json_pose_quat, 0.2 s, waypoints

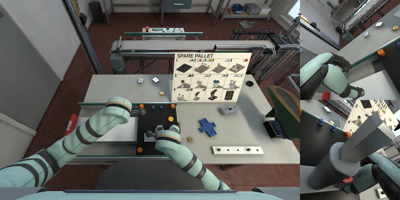R 295 -95 90, 0 7 -100, 80 -60 -4, 27, tips 12 18 105, 21 57 105, 5 59 105. L 371 121 190, 0 0 -100, -94 -35 0, 52, tips 12 -7 104, 17 -72 105, 3 -72 105. Base. Head 0 54. Camera 74 2 718, 57 0 -82, 0 -100 0
{"right": {"position": [0.295, -0.095, 0.090], "rotation": [0.031, -0.895, -0.445, -0.013], "gripper": 0.027, "thumb": [0.012, 0.018, 0.105], "index": [0.021, 0.057, 0.105], "middle": [0.005, 0.059, 0.105]}, "left": {"position": [0.371, 0.121, 0.190], "rotation": [0.000, 0.820, -0.572, -0.001], "gripper": 0.052, "thumb": [0.012, -0.007, 0.104], "index": [0.017, -0.072, 0.105], "middle": [0.003, -0.072, 0.105]}, "base": [0.000, 0.000, 0.000], "head": [0.001, 0.948]}

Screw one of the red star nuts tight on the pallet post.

{"right": {"position": [0.295, -0.095, 0.091], "rotation": [0.029, -0.865, -0.501, -0.017], "gripper": 0.030, "thumb": [0.012, 0.016, 0.105], "index": [0.021, 0.060, 0.105], "middle": [0.005, 0.061, 0.105]}, "left": {"position": [0.371, 0.120, 0.190], "rotation": [0.000, 0.820, -0.572, -0.002]}}
